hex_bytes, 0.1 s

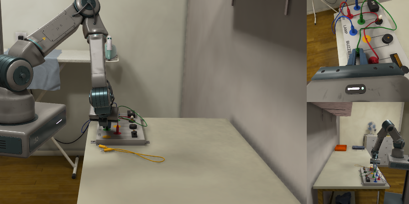R -168 554 1604, 3 71 70, 100 1 -5, 10. Camera 605, 1 27 96, 100 -4 0

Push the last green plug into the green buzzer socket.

800800800800800800FFF
